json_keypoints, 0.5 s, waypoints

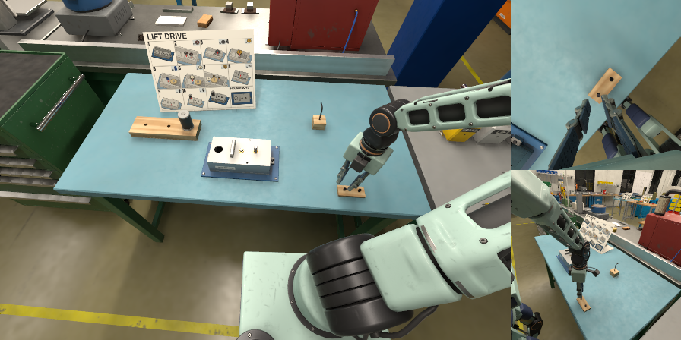R 354 -148 67, 0 0 -100, -64 -77 -1, 28. Base. Camera -10 137 692, 54 2 -84, 3 -100 0
{"arm": {"points": [353.6, -148.8, 187.1, 369.5, -130.2, 67.2, 338.8, -166.7, 67.0]}, "base": [0.0, 0.0, 0.000]}

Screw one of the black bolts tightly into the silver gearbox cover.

{"arm": {"points": [351.9, -157.6, 181.1, 367.1, -140.6, 60.9, 335.8, -176.5, 61.3]}, "base": [0.2, 0.0, 0.000]}
